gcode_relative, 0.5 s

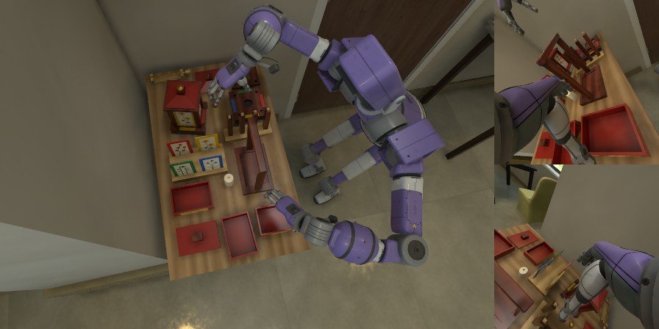R 537 -195 1145, 0 0 -100, 100 0 0, 96, tips 15 -12 123, 21 106 124, 4 106 125, -13 107 122. L 513 182 921, 17 -7 -98, -11 99 -9, 96, tips 14 27 114, 21 -121 114, 4 -122 116, -13 -122 112. Base. Camera 742 313 1997, -17 -30 -94, -91 42 3

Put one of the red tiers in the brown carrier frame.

T2 G91 G1 X-3.3 Y4.1 Z-63.7 A-0.5 B-1.6 C-17.7 S96.0
